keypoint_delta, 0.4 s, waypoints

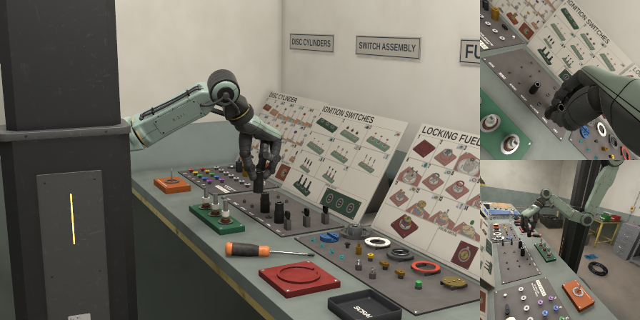R 44 383 1561, 0 100 0, 78 0 62, 11, tips 19 38 148, 31 67 150, 8 71 149, -13 51 67. Base. Camera 1347, 0 22 98, 100 1 0

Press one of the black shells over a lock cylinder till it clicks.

R426505483507500510494500488t504525491i497487495m499487494r500501500 B500500500
